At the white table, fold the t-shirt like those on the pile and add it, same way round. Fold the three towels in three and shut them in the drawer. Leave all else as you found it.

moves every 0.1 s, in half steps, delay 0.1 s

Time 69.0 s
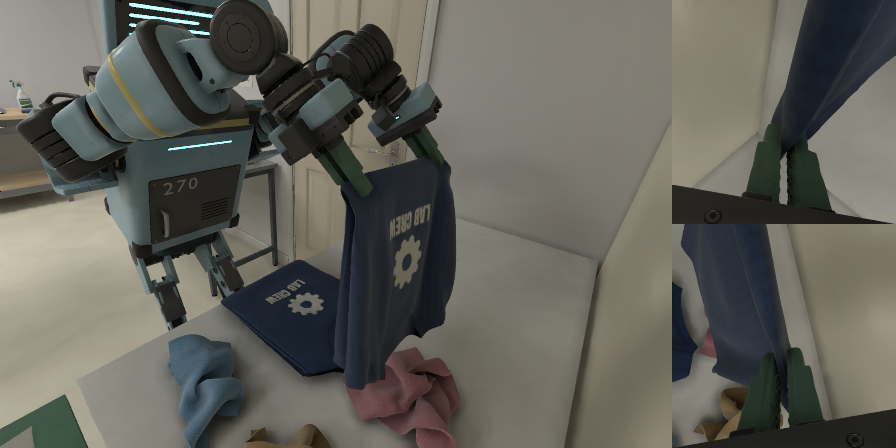C526 R512539349562578496564446445008e409528365 L547537391566575504437554555007e482517457

hold
hold
hold
hold
hold
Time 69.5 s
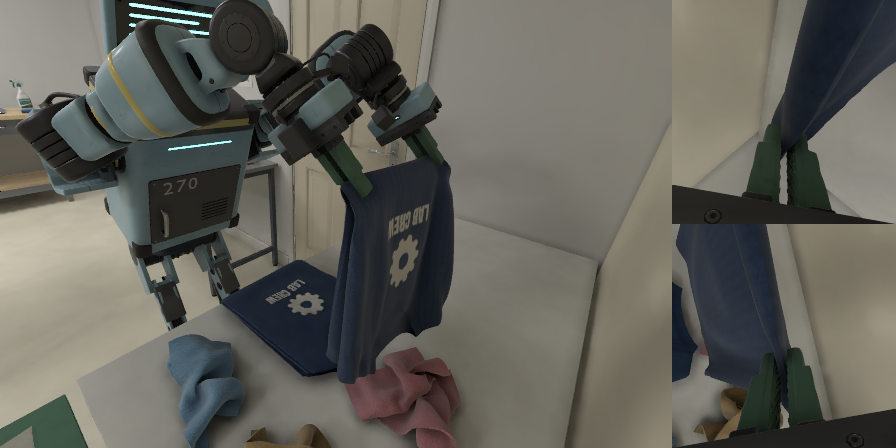C526 R512539349562578496564446445008e409528365 L547537391566575504436554555007e482517457

hold
hold
hold
hold
hold
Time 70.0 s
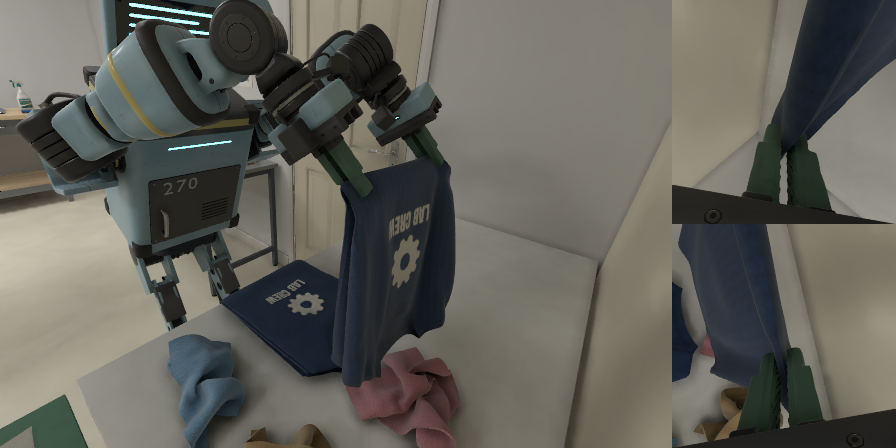C526 R512539349562578496564446445008e409528365 L547537391566575504436554555007e482517457

hold
hold
hold
hold
hold
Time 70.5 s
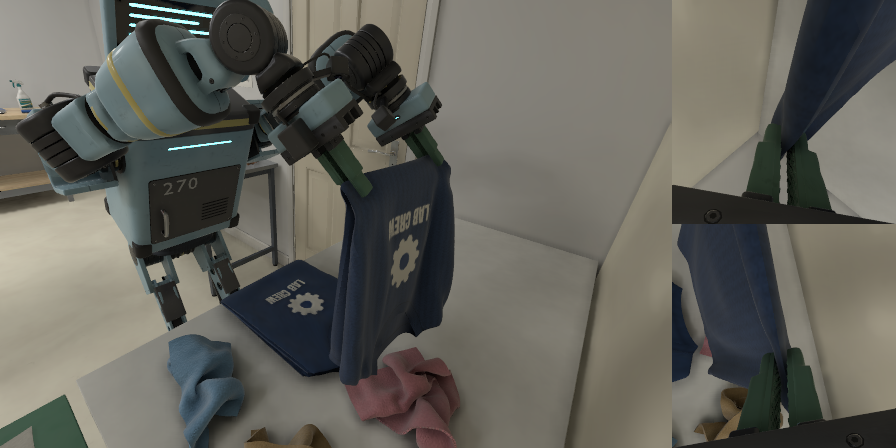C526 R512539349562578496564446445008e409528365 L547537391566575504436554555007e482517457

hold
hold
hold
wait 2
R500510503 L502512501
R500520503498500499500 L500524503498498499500
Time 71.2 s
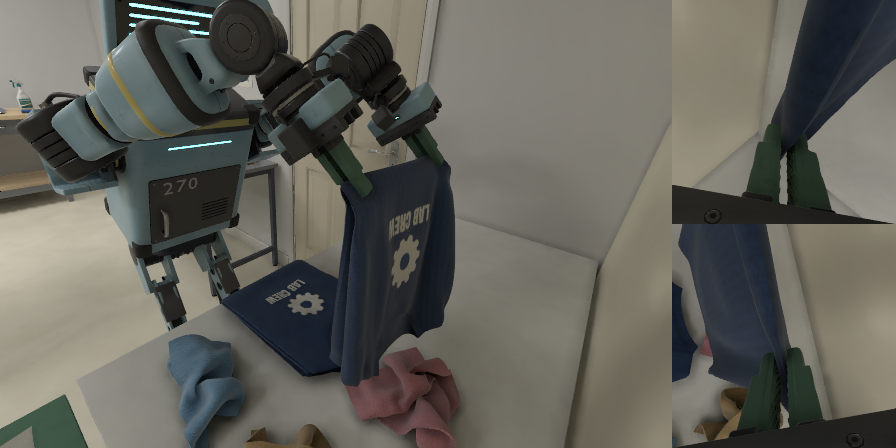C526 R512539349562578496564446445008e409528365 L547537391566575504436554555007e482517457

R500534506 L501538508
R497542510501498498500 L497544513
R493550515 L493550518499500502500
R487552518 L487552521
R483548523 L481550526
